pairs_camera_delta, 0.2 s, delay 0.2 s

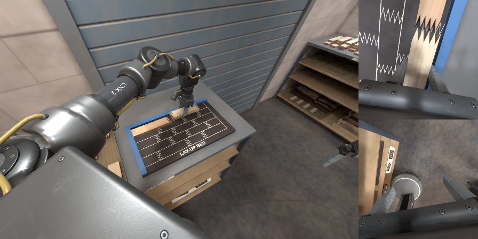R 509 154 419, 0 66 75, 88 36 -32, 110. L 18 -48 824, -13 70 70, -47 -66 58, 47. Base. Head 29 49. Camera 647, 0 -66 -75

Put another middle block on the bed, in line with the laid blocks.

R: position x=-1 y=+0 z=+0 | L: position x=-14 y=+21 z=+14 rotation rx=+0.1 ry=+0.1 rz=-0.1 grip=-14
